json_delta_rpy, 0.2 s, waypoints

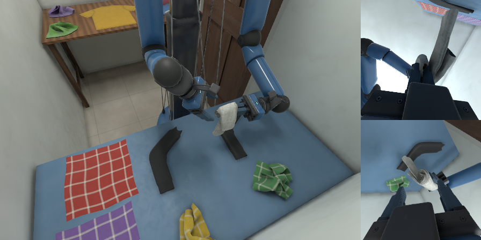R 391 -116 990, 10 64 -76, -78 53 34, 73. L 393 -30 937, -17 -98 5, 98 -17 -6, 9. Base. Camera 718 -380 1444, -55 25 -79, 39 92 2

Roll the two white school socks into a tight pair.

{"right": {"position": {"x": -0.1, "y": 6.3, "z": -1.5}, "rotation": {"roll": -6.1, "pitch": -2.8, "yaw": 3.1}}, "left": {"position": {"x": 0.1, "y": 0.0, "z": -5.5}, "rotation": {"roll": 0.7, "pitch": -0.8, "yaw": 0.5}, "grip": 0.05}, "base": {"forward": 0.0, "left": -0.1, "turn_left": 0.0}}
